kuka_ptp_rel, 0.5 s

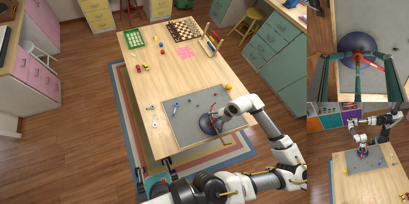R joints 115 106 -91 116 -90 99 -145, 365 -499 69, 1 -2 -100, 90 -44 2, 39, tips 0 -27 199, 22 12 200, -22 13 200. Torso joints 155. Base. Camera 261 -29 926, 40 -12 -91, -31 -95 -1

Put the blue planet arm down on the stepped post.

GRIP(53.2)
SET_thumb({thumb_x 0.0, thumb_y -5.3, thumb_z 1.1})
SET_index({index_x 5.7, index_y 3.5, index_z 0.0})
SET_middle({middle_x -6.0, middle_y 3.7, middle_z 0.0})
